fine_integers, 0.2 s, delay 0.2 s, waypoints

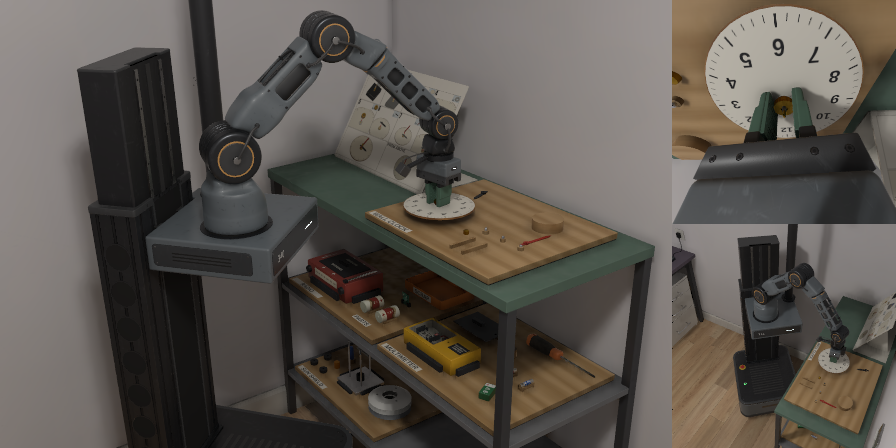R 445 298 57, 1 0 -100, -85 53 0, 21. Base. Camera 793 -1488 765, -30 87 -39, 95 31 -4
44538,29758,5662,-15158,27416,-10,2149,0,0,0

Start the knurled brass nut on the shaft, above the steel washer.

44807,29933,5682,-10689,29450,35,0,27,0,-5
